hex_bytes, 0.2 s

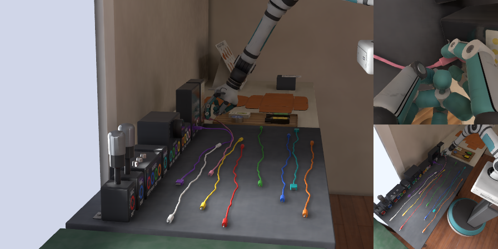R 108 478 2311, -48 87 9, -9 -15 98, 27, tips 0 16 121, 25 -9 147, 16 22 147, 17 -12 100, 23 8 77. Base. Camera 519, 0 21 98, 100 0 0

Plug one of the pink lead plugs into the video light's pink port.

7EE80376F7F9819801C71800800800800800800800800800800800800800800800800800800
